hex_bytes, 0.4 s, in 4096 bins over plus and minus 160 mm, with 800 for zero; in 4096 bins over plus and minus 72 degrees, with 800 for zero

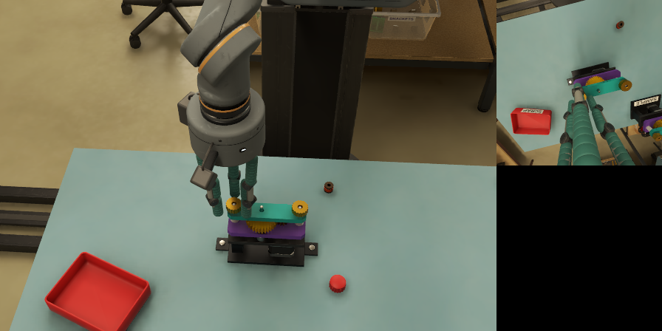R -40 737 560, 0 100 0, 91 -1 42, 34. Base. Camera 857, -2 76 65, 100 2 0

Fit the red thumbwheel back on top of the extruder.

7FE800722800803778BCF800800800
